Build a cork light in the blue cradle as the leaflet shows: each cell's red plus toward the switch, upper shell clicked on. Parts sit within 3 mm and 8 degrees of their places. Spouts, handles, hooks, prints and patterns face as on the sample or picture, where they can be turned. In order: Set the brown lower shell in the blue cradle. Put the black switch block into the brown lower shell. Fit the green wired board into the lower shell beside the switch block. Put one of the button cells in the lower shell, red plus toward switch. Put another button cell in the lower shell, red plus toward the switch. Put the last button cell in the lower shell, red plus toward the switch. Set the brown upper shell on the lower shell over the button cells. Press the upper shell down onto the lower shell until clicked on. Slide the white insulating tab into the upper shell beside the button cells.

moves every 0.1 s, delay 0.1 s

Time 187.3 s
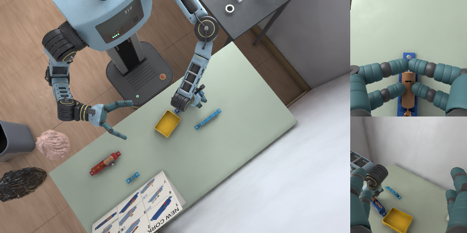C582 R457727278598508483483496402112t519434631i519566631m481566631r481434631e369770336 L534798319543583535560502420000t519507608i519492608m481488609r481512609e536723366

L501498502t500511501i500490501m500494500r500506500
Lm500494500r500506500
L500499502500500500500r500503500
Li500498500m500499500
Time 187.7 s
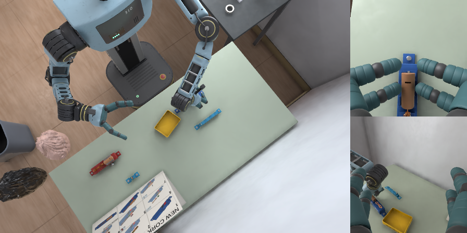C582 R458727278598508483483496402112t519434631i519566631m481566631r481434631e369770336 L534798320544582536561502420019t519518609i519483609m481482609r481518609e536722366

L500499501t500495500i500505500m500505500r500495500
L500496501499500500500
L499492502498501500500t500495500m500505500r500495500
L499492502498501499500t500495500i500505500m500505500r500495500
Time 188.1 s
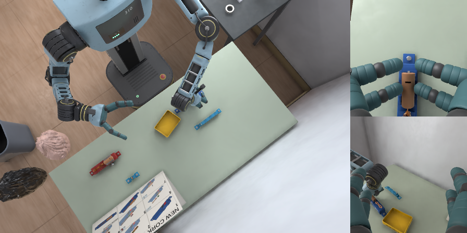C582 R458727278598508483483496402112t519434631i519566631m481566631r481434631e369770336 L534796320544583535560502420010t519513609i519487609m481486609r481514609e537722366

L500493502t500495500i500505500m500505500r500495500
L500496501t500495500i500505500m500505500r500495500
L500498501499500500500t500495500i500505500m500505500r500495500
L500500501t500495500i500505500m500505500r500495500
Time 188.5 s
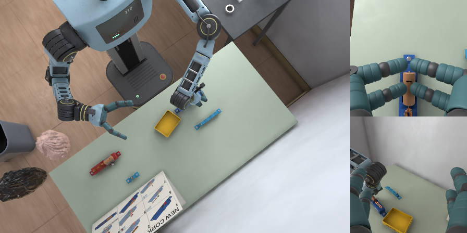C582 R458727278598508483483496402112t519434631i519566631m481566631r481434631e369770336 L534795320545583534560500420000t519508609i519492609m481492609r481508609e537721367

Lt500498498i500503498m500503498r500497498
L500502501t500497498i500505497m500505497r500495497
L500503501i500504497m500503498r500497498
L500503501
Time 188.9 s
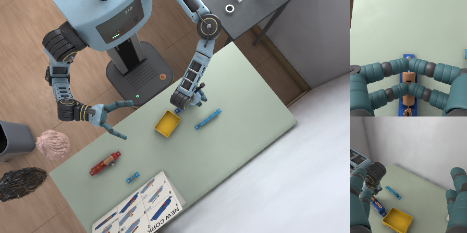C582 R458727278598508483483496402112t519434631i519566631m481566631r481434631e369770336 L534795320545583533560500420000t519506609i519494609m481494609r481506609e537721367

L501503502
L501502502t500498498i500503498
Li500502498
Lt500499498m500502498
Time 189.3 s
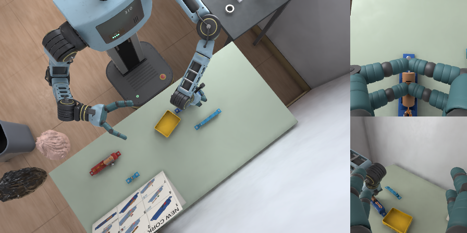C582 R457727278598508483483496402112t519434631i519566631m481566631r481434631e369770336 L534796320545583533560500420000t519506609i519494609m481494609r481506609e537721367

Lt500499499
Lr500498498
Lm500502499r500499499
L501502502t500499499
L501503502i500502499
L502505502m500501499
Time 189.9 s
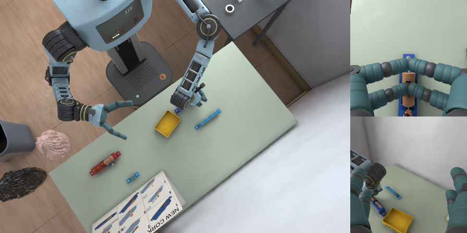C582 R457727278598508483483496402112t519434631i519566631m481566631r481434631e369770336 L534796320544583533560500420000t519506609i519494609m481494608r481506608e537721367

L502506502t500499499
L503507502i500501499
hold
hold
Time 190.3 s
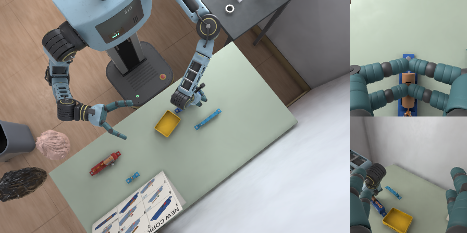C582 R457727278598508483483496402112t519434631i519566631m481566631r481434631e369770336 L534797320544583533560500420000t519507609i519494609m481493607r481506607e537722367

L502506503
Lm500501501
hold
Lr500500501
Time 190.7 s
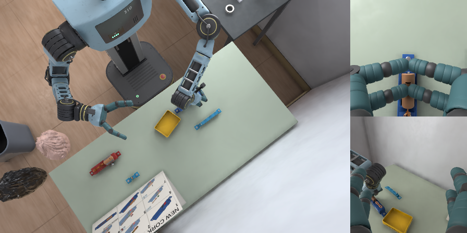C582 R457727278598508483483496402112t519434631i519566631m481566631r481434631e369770336 L535797320544584532560500420000t519506609i519493609m481493606r481506606e538722367

hold
L501506502
L502508502
L502509503
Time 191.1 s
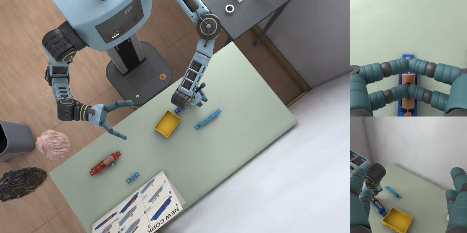C582 R457727278598508483483496402112t519434631i519566631m481566631r481434631e369770336 L535797320544584532560500420000t519506609i519493609m481493606r481506606e538722367

L502511503
L502512503
L502513503
L502513503r500499503
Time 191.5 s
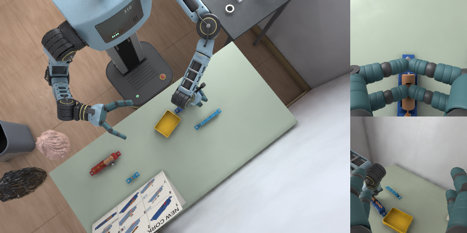C582 R457727279598508483483496402112t519434631i519566631m481566631r481434631e369770336 L535798320544584532560499420000t519506609i519493609m481493605r481507605e538722367

L502513503
hold
hold
L502514503
L503514504
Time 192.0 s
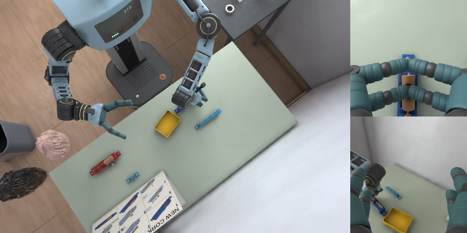C582 R457727279598508483483496402112t519434631i519566631m481566631r481434631e369770336 L535798320543584531560499420000t519506609i519493609m481493603r481507603e538722368

L503515504
L503515504
L503515504
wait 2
L502513503
L502510503r500498505
L501507502m500502505
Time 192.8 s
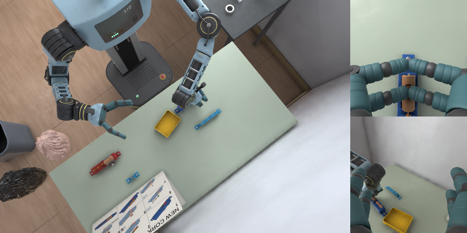C582 R457727279598508483483496402112t519434631i519566631m481566631r481434631e369770336 L535798320543585531560499420000t519506609i519493609m481493603r481507603e538722368

L500504501
L499501501
L499499501
L499497501
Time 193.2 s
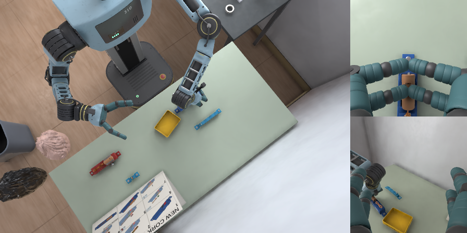C582 R457727278598508483483496402112t519434631i519566631m481566631r481434631e369770336 L535798320543584532560500420000t519506609i519493609m481493605r481506605e538722368

L499496501
L499495501
L499495501
hold
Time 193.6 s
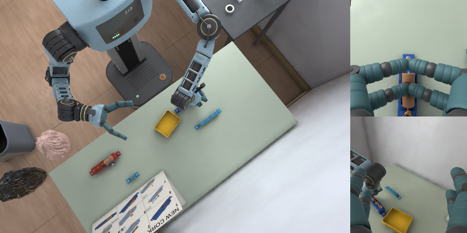C582 R458727278598508483483497402112t519434631i519566631m481566631r481434631e369770336 L534796320544583533560500420000t519506609i519493609m481493609r481507608e537721367

L500498501
hold
hold
hold
L499500501498500503500
